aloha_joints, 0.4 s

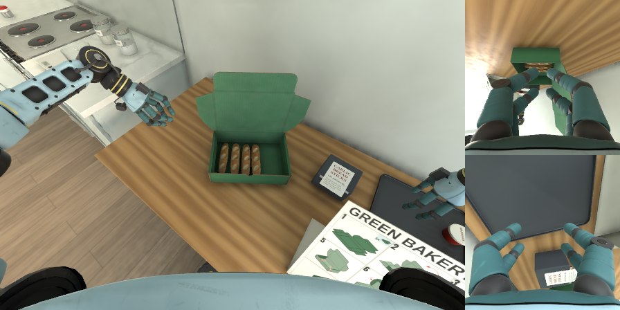R joints 63 104 -86 100 -83 68 43, 311 -540 122, -2 8 -100, -66 75 7, 63, tips 19 -40 131, 19 40 131, -19 39 131, -19 -39 131. L joints 80 49 -85 68 -57 76 10, 562 215 211, -3 -61 -79, 100 -4 0, 11, tips 19 14 131, 19 -14 131, -19 -14 131, -19 13 131. Torso joints 796. Base. Head 0 56. Camera 124 -1 644, 56 0 -83, 0 -100 0
[1.405, 0.848, -1.490, 1.178, -1.002, 1.328, 0.176, 0.10, 0.019, 0.014, 0.131, 0.019, -0.014, 0.131, -0.019, -0.014, 0.131, -0.019, 0.013, 0.131, 1.096, 1.815, -1.508, 1.751, -1.446, 1.183, 0.745, 0.56, 0.019, -0.040, 0.131, 0.019, 0.040, 0.131, -0.019, 0.039, 0.131, -0.019, -0.039, 0.131, 0.796, 0.000, 0.000, 0.000, 0.002, 0.977]

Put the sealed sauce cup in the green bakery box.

[1.404, 0.846, -1.490, 1.176, -1.003, 1.329, 0.175, 0.10, 0.019, 0.014, 0.131, 0.019, -0.014, 0.132, -0.019, -0.014, 0.131, -0.019, 0.014, 0.131, 1.067, 1.826, -1.594, 1.379, -1.320, 1.109, 0.122, 0.57, 0.019, -0.040, 0.131, 0.019, 0.040, 0.131, -0.019, 0.040, 0.131, -0.019, -0.040, 0.131, 0.796, 0.000, 0.000, 0.000, 0.003, 0.977]
